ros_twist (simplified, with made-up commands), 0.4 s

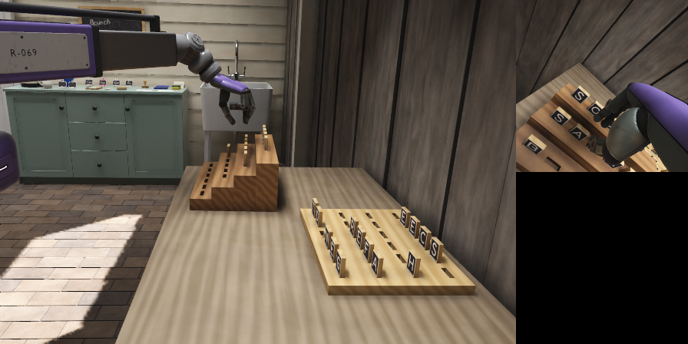R 526 632 181, 12 -3 -99, 99 5 12, 20, tips 15 30 122, 24 65 123, 7 65 123, -9 31 78, -18 32 70. Base. Camera 526 -543 382, 5 96 -29, 100 -4 3

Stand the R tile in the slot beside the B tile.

twist: {linear: {x: 0.118, y: -0.200, z: 0.014}, angular: {x: 0.03, y: 0.01, z: -0.02}}
gripper: {position: 0.020}
thumb: {thumb_x: 0.000, thumb_y: 0.000, thumb_z: 0.000}
index: {index_x: 0.000, index_y: 0.000, index_z: 0.000}
middle: {middle_x: 0.000, middle_y: 0.000, middle_z: 0.000}
ring: {ring_x: 0.000, ring_y: 0.000, ring_z: 0.000}
little: {little_x: 0.000, little_y: 0.000, little_z: 0.000}
cmd_vel: {linear: {x: 0.000, y: 0.000}, angular: {z: 0.000}}
